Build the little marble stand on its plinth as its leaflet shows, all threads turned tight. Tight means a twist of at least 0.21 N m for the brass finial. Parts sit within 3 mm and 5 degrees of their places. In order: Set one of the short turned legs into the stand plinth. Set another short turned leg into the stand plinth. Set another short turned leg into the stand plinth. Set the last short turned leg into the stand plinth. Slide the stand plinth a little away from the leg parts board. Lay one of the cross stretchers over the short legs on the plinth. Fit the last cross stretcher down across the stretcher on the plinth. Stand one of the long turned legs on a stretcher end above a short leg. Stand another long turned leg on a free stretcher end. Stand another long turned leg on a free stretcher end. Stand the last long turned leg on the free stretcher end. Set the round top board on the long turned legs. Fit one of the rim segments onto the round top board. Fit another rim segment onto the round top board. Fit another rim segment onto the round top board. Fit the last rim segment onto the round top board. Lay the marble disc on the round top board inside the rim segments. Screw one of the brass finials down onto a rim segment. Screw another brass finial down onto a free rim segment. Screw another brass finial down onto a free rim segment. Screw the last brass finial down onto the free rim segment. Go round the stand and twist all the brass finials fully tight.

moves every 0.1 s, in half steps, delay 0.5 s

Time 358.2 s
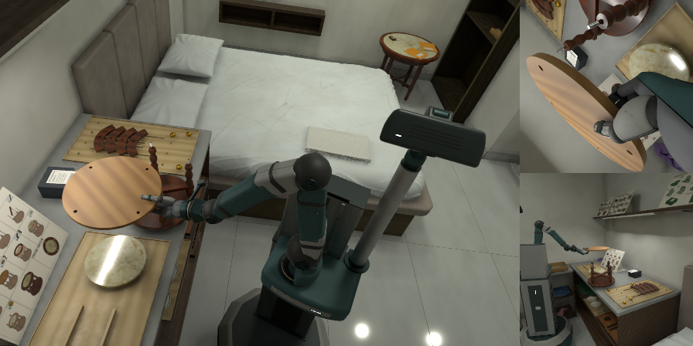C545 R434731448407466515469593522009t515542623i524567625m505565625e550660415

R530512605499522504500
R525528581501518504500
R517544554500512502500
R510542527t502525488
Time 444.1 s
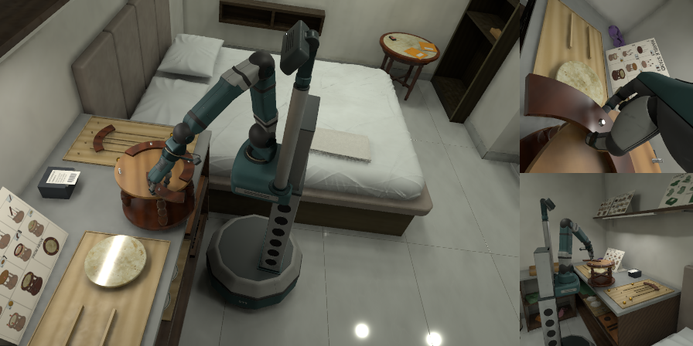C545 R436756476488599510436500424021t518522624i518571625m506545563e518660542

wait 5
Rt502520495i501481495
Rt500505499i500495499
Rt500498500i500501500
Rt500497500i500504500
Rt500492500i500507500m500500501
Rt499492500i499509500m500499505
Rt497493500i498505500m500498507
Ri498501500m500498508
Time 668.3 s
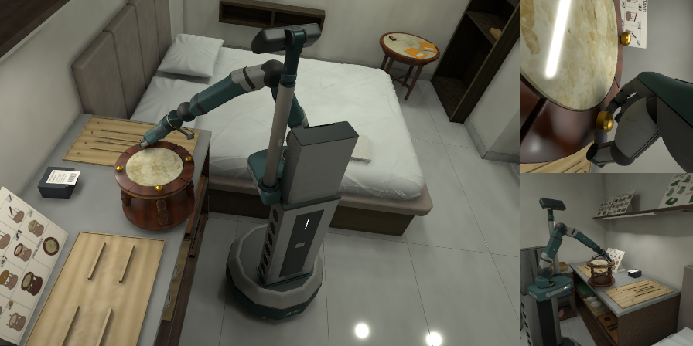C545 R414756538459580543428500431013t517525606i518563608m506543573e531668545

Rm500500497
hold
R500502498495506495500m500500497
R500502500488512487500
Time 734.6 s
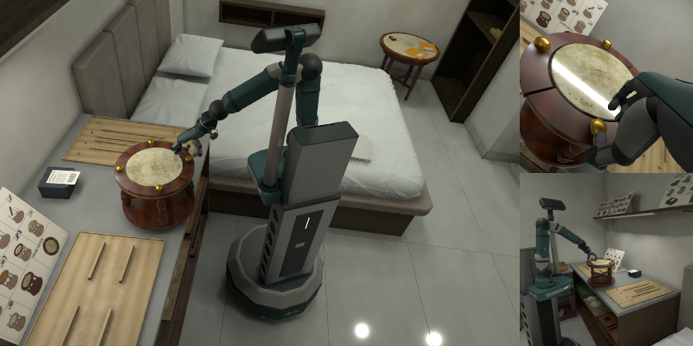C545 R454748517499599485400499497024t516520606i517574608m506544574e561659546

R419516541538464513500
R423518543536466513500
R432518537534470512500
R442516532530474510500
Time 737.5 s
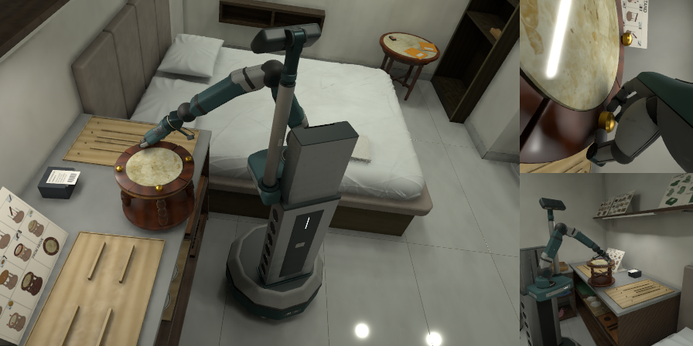C545 R414757538459580543428500431017t517524607i517569607m506544575e531668544

Rt499500500i500499500
Rt500505499i500496498m500500499
Rt500510497i501491495m500500497
Rt502515495i503486492
Rt501514495i503486492m500500497
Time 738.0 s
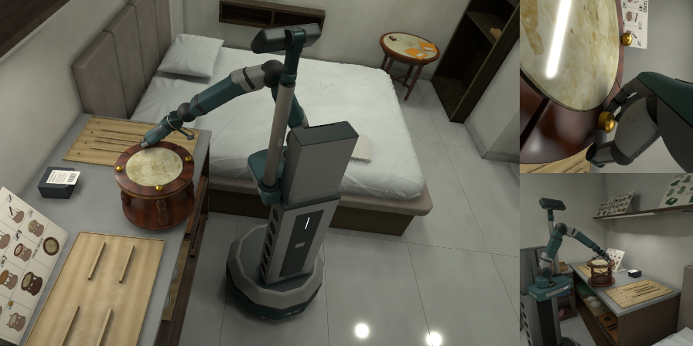C545 R414757538459580543428500431017t517521607i518563609m506544575e531668544

Rt501516494i503483491m500500497
Rm500500497
Rt500513494i501483491m500500497
R502504498t500515493i498483490m500500497
Rm500500497
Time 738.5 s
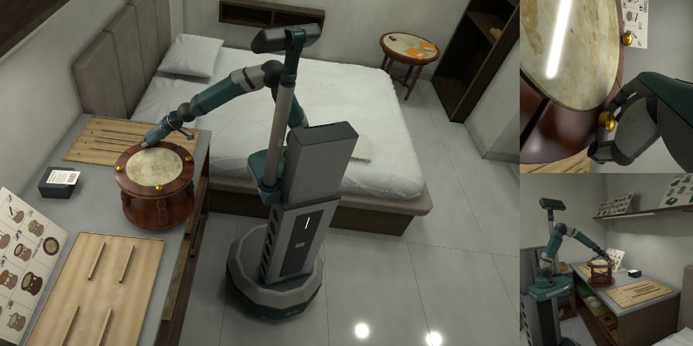C545 R414757538459580543428500431013t517526606i518563608m506544572e531668544

R502504498495504493500m500500497
R498500500488512487500m500500497
R498500502484518486500
R498500502482520486500m500501498
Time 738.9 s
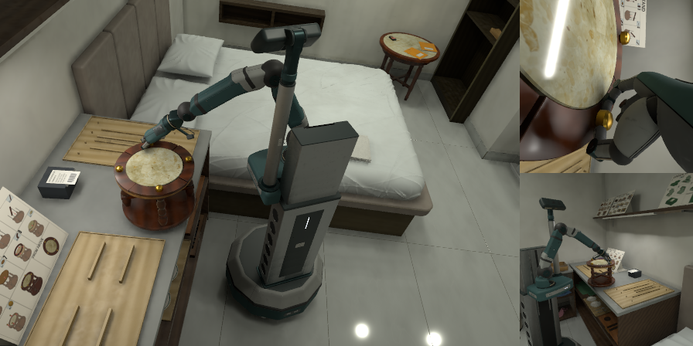C545 R414756539458580543427499431012t519526607i525562609m506544568e531668545

R498500502482522486500
R498500502482522486500
R499500504480524487500
R499500504480526489500
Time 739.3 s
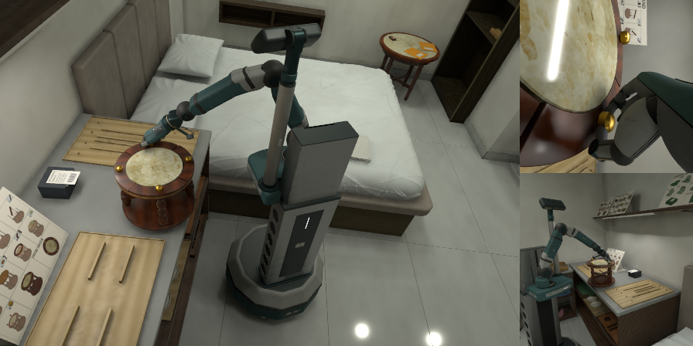C545 R415757538465585541424500435012t517527608i517563609m506544565e530668545

R499502506480526489500
R499502506481528491500
R499502506479530491500
R499502508479532491500
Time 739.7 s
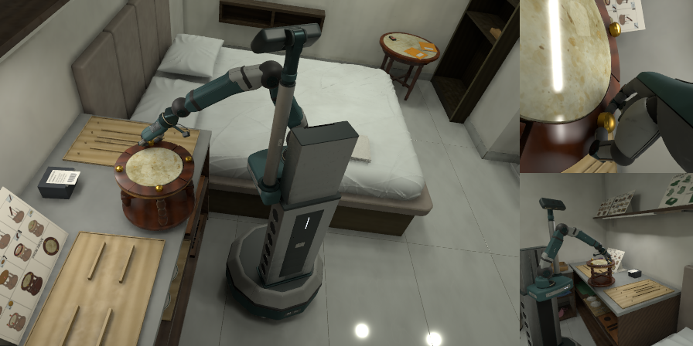C545 R415757537481593532414500449012t516526608i518563608m506545563e528669545

R499502508477532493500t505516491m500500499
R501502508477532495500
R501502508477532495500
R501504508477534495500
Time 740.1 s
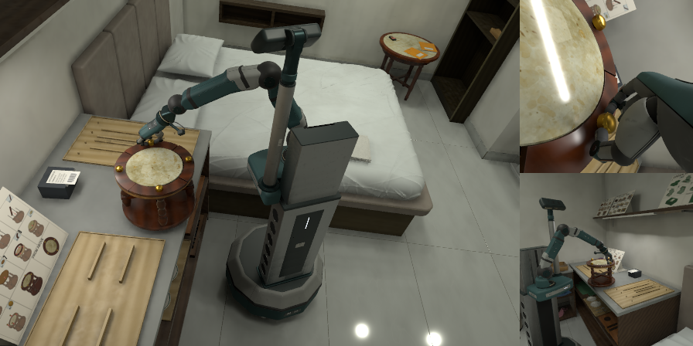C545 R415757537491597522407500464013t515526608i518563608m506545563e526670545

R503504506477534497500
R503504508478532499500
R503504510478532499500
R503500510478530501500t502513494i503485493
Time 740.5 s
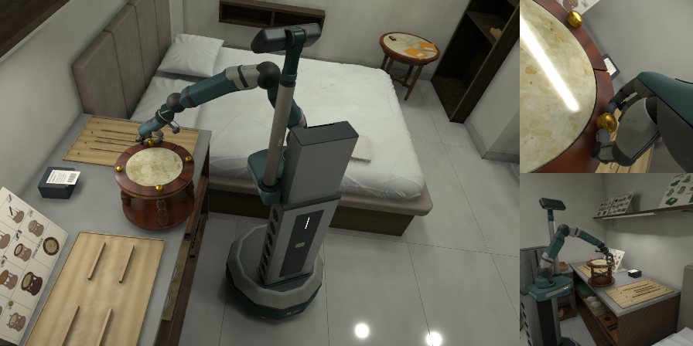C545 R415757537498600507401499485013t514526608i518563609m506545563e526671546

R503500508486520502500
Ri500484492
Ri495486491
Rt502515493i494485491
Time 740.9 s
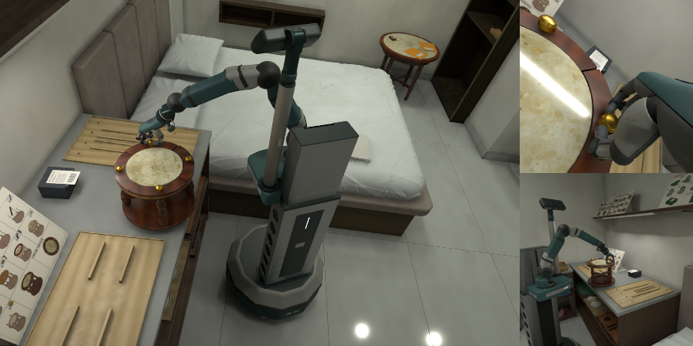C545 R415758536499600491400500508010t518528606i518561608m506545562e526670546

R501500504500500500500t501514493i495485491
Rt499514494i502485492
Rt498511495i502488493
Ri502488494
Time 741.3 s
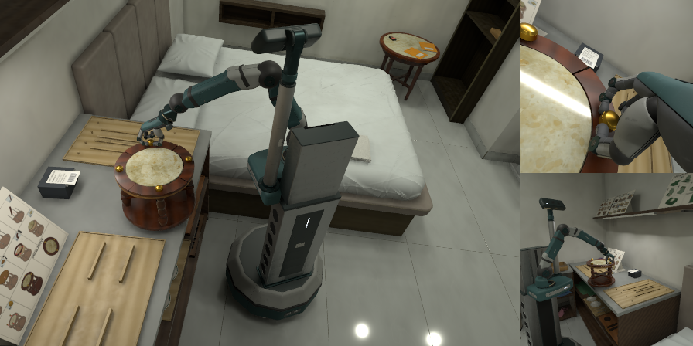C545 R416758536497599483402500519005t518530606i528557607m506545562e527670546

Rt498511494i502489494
R503498504t498512493i502488493
Rt499514493
Rt499511494i502491494m500500501
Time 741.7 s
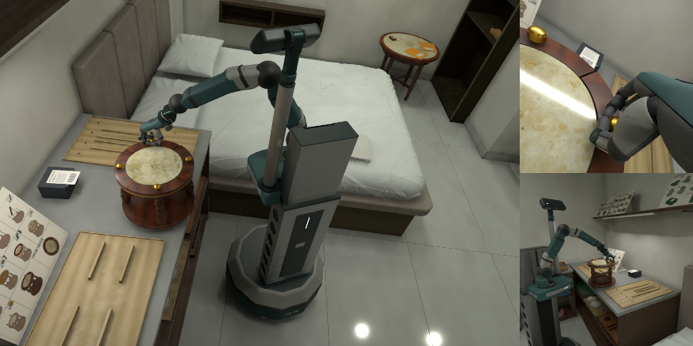C545 R416758536497599484402500518000t522538603i520550605m506545562e527670546

R501498506498502500500t498501498i500504499m500499505
R499498508498504500500t496488501i498515501m500499506
Rt496482501i497525502m500499507
Rt495483502i496524502m500500506
R502498500t494487501m500500506
R501498492t495492500i499504500m500500505
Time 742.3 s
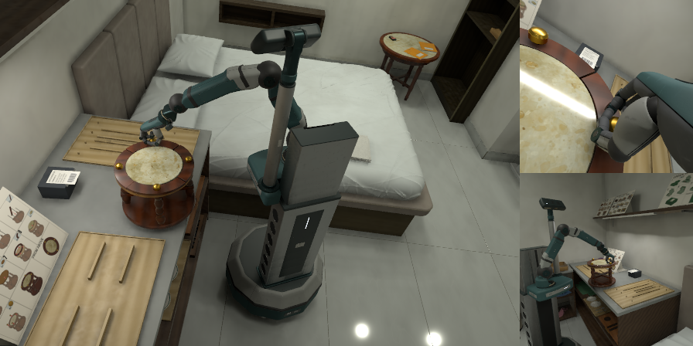C545 R416758536497599483402500519000t521538605i520550605m506544565e527670546

R501500492500498500500t499498499
R501502496502496502500t501502499i500498500m500500503
R500504498506490501500t501504500i500498500
R500504498510484503500t501503500
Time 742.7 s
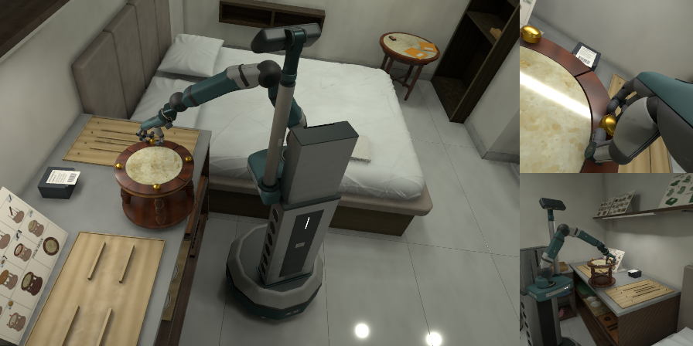C545 R415758538497598483402500520024t517520607i516575608m506543572e527670547

R502502500515480504500m499500502
R502502500519474507500
R502502502523472507500
R500500502523470507500
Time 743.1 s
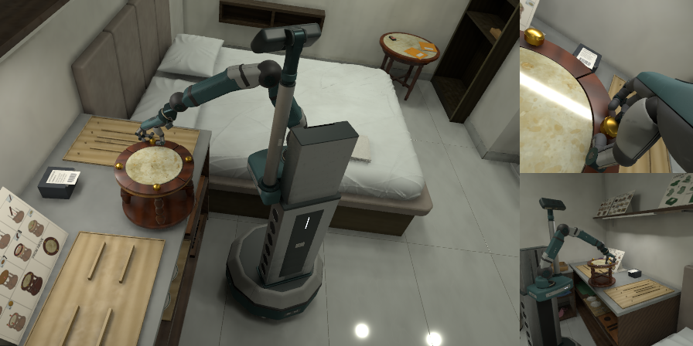C545 R415757537496599485401499517025t516519606i516574608m506543574e527670547

R500500502525470509500
R503500504525472509500
R503500504525472507500m501500499
R502498502525472507500
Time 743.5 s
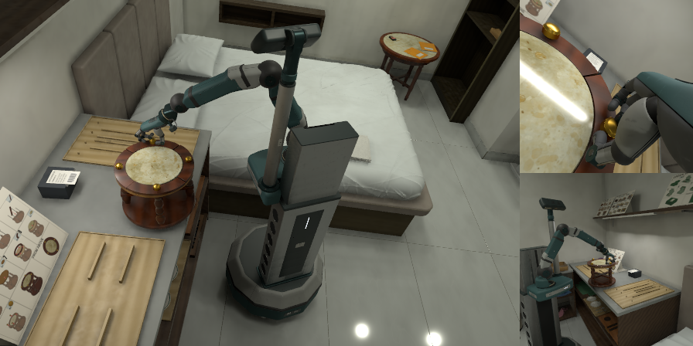C545 R416757537494600497400494499022t517521606i517573608m506543575e528669546

R502498500525472509500
R502500502525472509500
R502500502525472509500
R502500502525472509500
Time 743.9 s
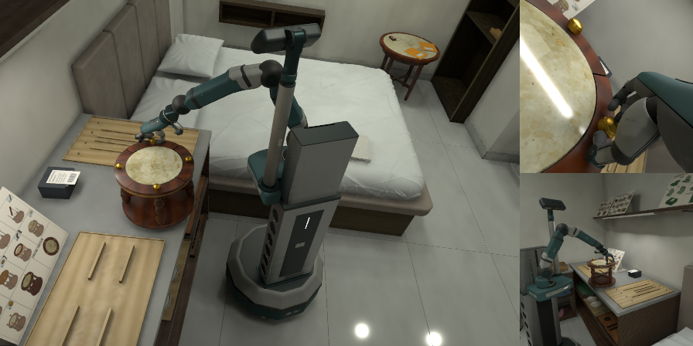C545 R416757539487598513403490477022t517521606i517573608m506543576e529669546

R504500501527474508500
R504500501527474508500
R502500500525476507500
R502502500521480505500
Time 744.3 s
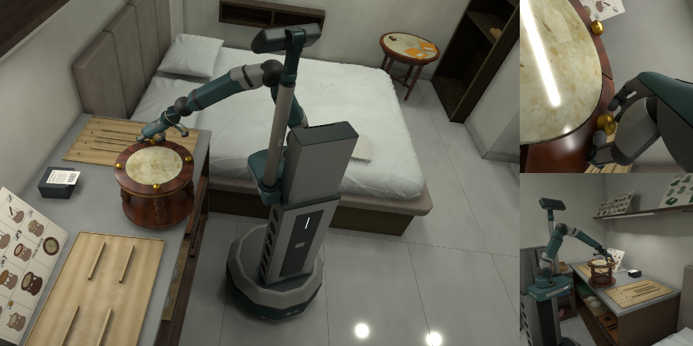C545 R415757540477593528411491456022t517521606i517573608m506543575e530668546

R500502502517484506500
R500500502513490504500
R502500502506494501500t501505500i501495500
hold
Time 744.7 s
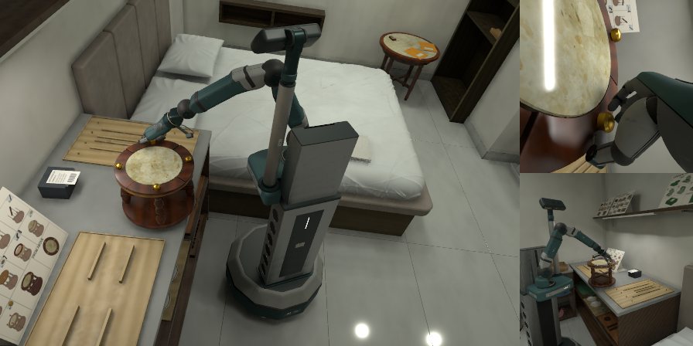C545 R416757540464584540422497437022t517521606i517573608m506543575e531668545

hold
Ri500495500
Rt500502500i500495500
Rt499497500i500495500
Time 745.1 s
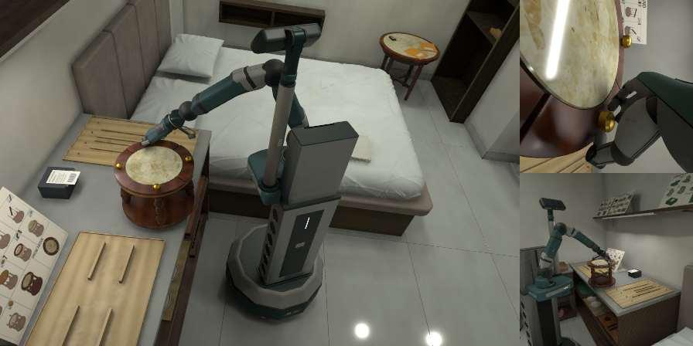C545 R415757541460580544427500432021t517521606i517572608m506543575e532667545

Rt499499500i500499500
Rt500505498i501495498m500500498
Rt501512496i502490495m500500497
Rt502516494i503486492m500500497
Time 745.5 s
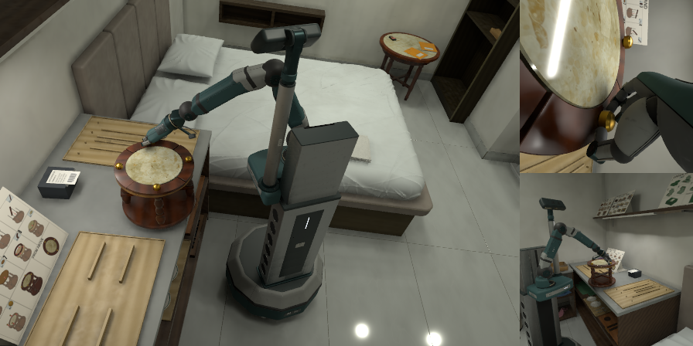C545 R416757541460580544427500432014t518525607i517566608m507543575e532667545

Ri503486492m500500497
Rt502516494i503484492m500500497
Rm500500497
Rm500500497
Rt501516493i502483491m500500497
R500502498498502498500
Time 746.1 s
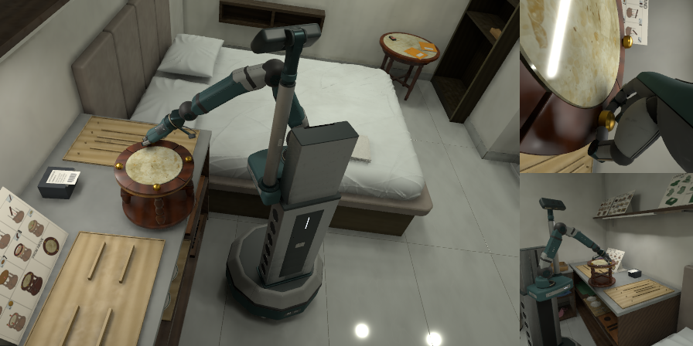C545 R416757541460580544426500432012t517527606i518564608m507543572e532667545

R498500500491508493500m500500497
R498500500484516488500
R498500500482518486500
R498500502482520486500m500501498
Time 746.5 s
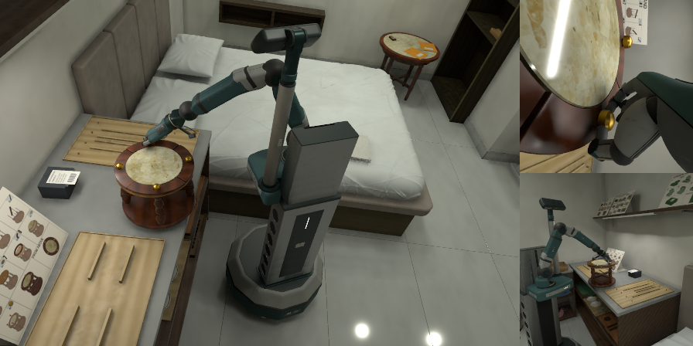C545 R416757541460580544426500432011t517527607i518564608m507543568e532667545

R498502502482522486500
R498502502480524487500
R499502504480524489500
R499502504480526489500
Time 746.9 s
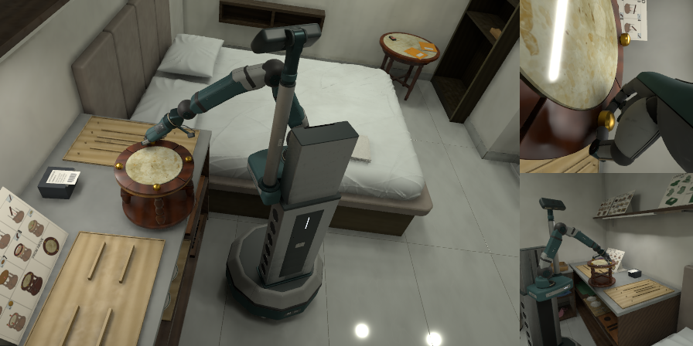C545 R416757540469587540421500439011t516527607i517564608m507543565e531668545

R499502504481526491500
R499502504479528491500
R499502506479530491500t506517491i503484492m500501499
R499502506479530493500
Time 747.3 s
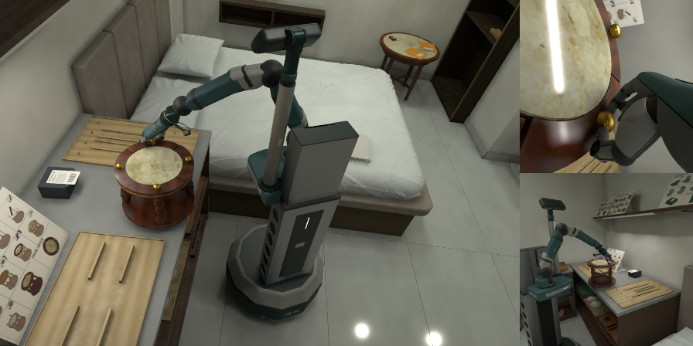C545 R416757540483594531412500453012t514527608i518564608m507544563e529669546

R501502506479530495500
R501502508477532495500
R501502510477534495500
R501502510477534497500
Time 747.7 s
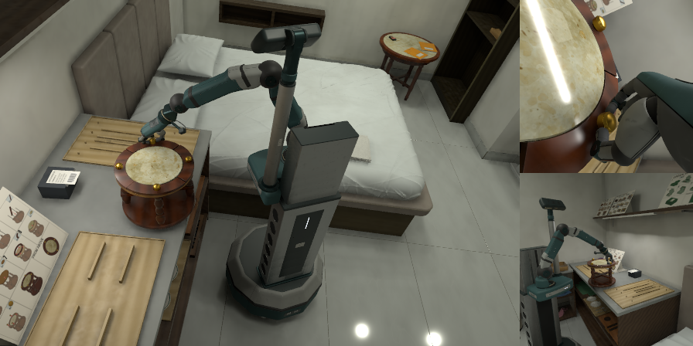C545 R417757540493598520405500468012t516527607i518564608m507545563e527670546

R501502510478534499500
R503502510476532501500
R504502512478532501500
R504502512480526501500
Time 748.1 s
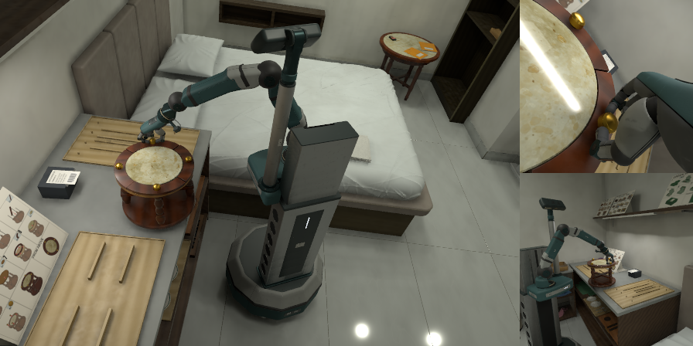C545 R417757539499600505401500489012t517528607i518564608m507545562e527670546

R504502512488516500500
hold
hold
hold
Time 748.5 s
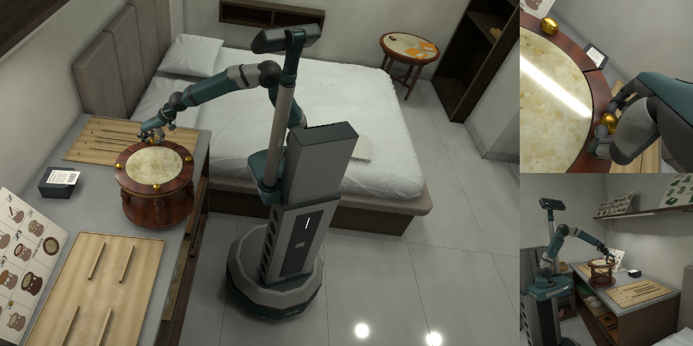C545 R417757538498599489401499511011t518528606i518564607m507545562e527669547

R500498502500500500500
R500498502t498514493
hold
hold
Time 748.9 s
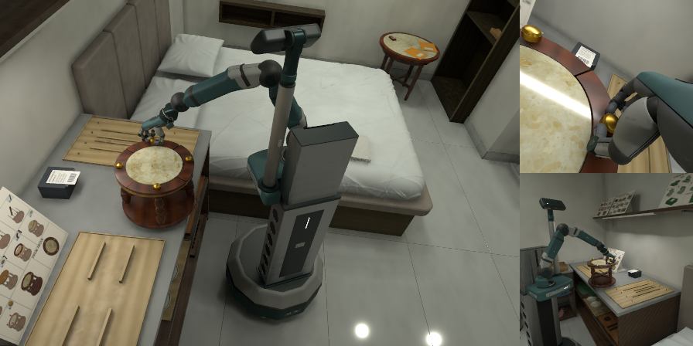C545 R416757538496598483402500521010t520529606i518562607m507545562e528669547

hold
hold
R505500507t499513494i503487493
R506502511498502498500t499506497i501494497
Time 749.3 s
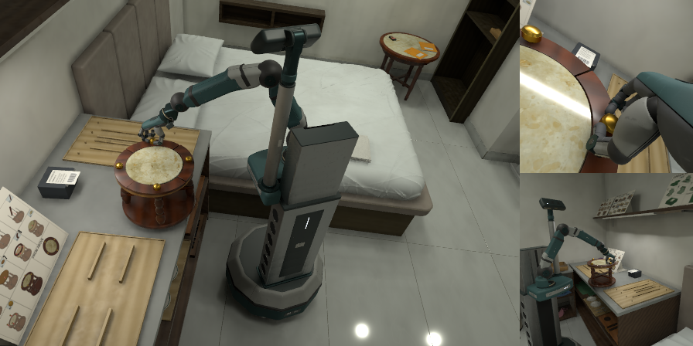C545 R416757538496599483402499520009t521529607i518562607m507545562e528669547

Rt499499500i499500500
Rt499497501i499502500
Rt498495500i499504500
R502500500t496492500i498509499m500499504
Rt495492500i498510499m500498507
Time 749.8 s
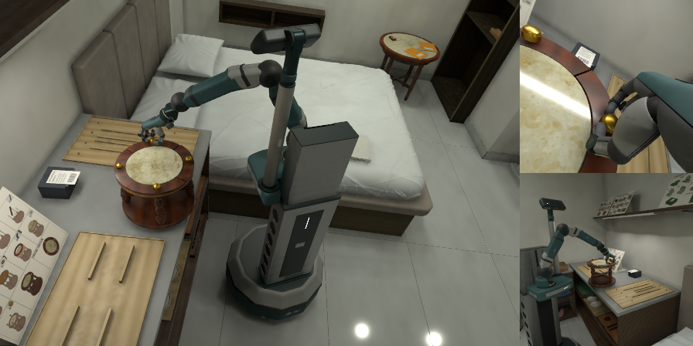C545 R416757539496599483402499521010t522529607i520562608m507545562e528669547

R499494494t495494499m500498507
R500484498t496498499m500499507
R499468496502496500500t498501499i500500501m500500505
R494452489504492501500m500500504
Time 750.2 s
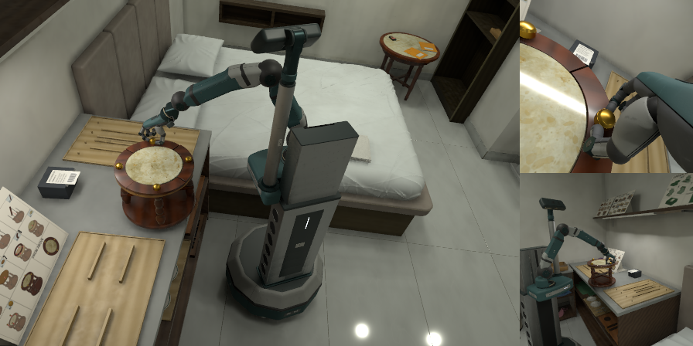C545 R417758540497598483402500522017t522524607i518567608m507545563e528669548

R484450474510480503500
R474460455519466506500i500499500
R466474442525458507500
R463482438527454506500
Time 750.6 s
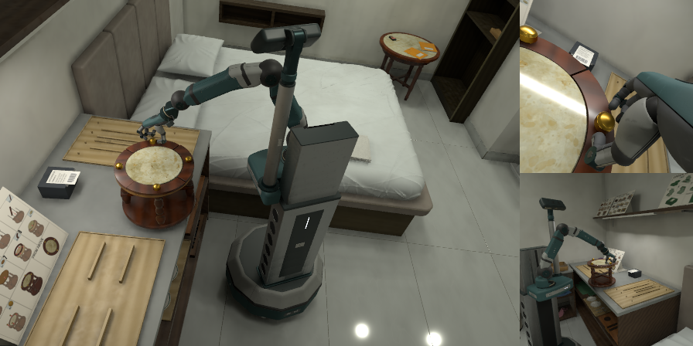C545 R417755539497599483402500520026t516518607i516575607m507543572e529669547

R463484436527454508500
R463486434528454510500
R465488436528454510500
R465494436530454510500
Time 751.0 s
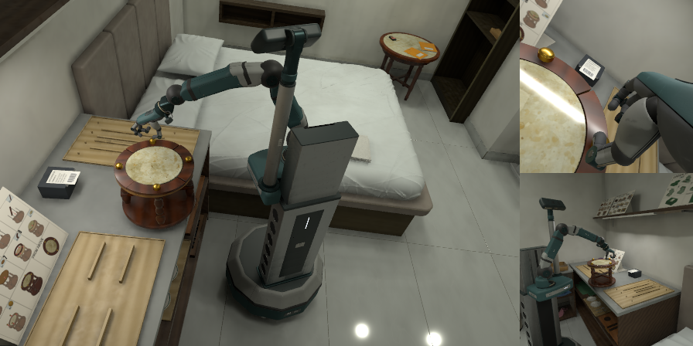C545 R412746531496600495400496499024t516520606i516574608m507543574e527670545

R465502434528456512500
R465510434528456512500
R470514440526460513500
R475520447524466511500
